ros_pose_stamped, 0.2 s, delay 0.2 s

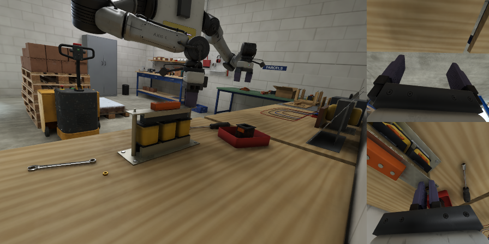R 472 -189 145, 0 0 -100, -89 45 0, 9. L 249 373 228, 0 0 -100, 0 -100 0, 94. Base. Camera 962 -583 252, -77 58 -27, 58 81 10
right_pose: {position: {x: 0.4716, y: -0.1890, z: 0.1446}, orientation: {x: 0.524, y: -0.852, z: 0.000, w: 0.001}}
right_gripper: {position: 0.0090}
left_pose: {position: {x: 0.2491, y: 0.3735, z: 0.2277}, orientation: {x: 1.000, y: 0.000, z: -0.001, w: 0.000}}
left_gripper: {position: 0.0940}
base: {forward: 0.0000, left: 0.0000, turn_left: 0.000}

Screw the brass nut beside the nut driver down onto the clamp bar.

right_pose: {position: {x: 0.4729, y: -0.1886, z: 0.1446}, orientation: {x: 0.068, y: -0.998, z: 0.000, w: 0.001}}
right_gripper: {position: 0.0000}
left_pose: {position: {x: 0.2494, y: 0.3734, z: 0.2278}, orientation: {x: 1.000, y: 0.000, z: 0.000, w: 0.000}}
base: {forward: 0.0001, left: 0.0000, turn_left: 0.000}
